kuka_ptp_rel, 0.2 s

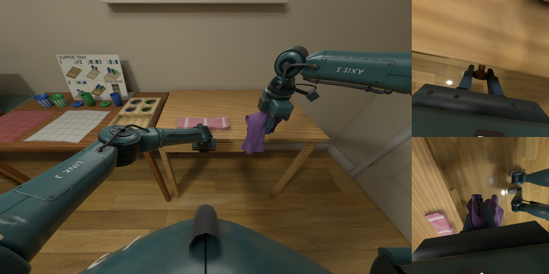R joints 111 43 -107 97 -75 86 -40, 480 -207 292, 0 0 -100, -100 -1 0, 14. L joints 75 0 -110 50 67 -52 65, 610 9 28, 40 0 -92, -1 -100 0, 30. Torso joints 343. Base. Head 0 43. Camera 113 0 595, 73 0 -68, 0 -100 0

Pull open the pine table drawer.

R: GRIP(9.1)
L: PTP_REL {A1 1.74, A2 2.85, A3 -2.42, A4 9.36, A5 -2.94, A6 -1.08, A7 7.76}
L: GRIP(19.6)
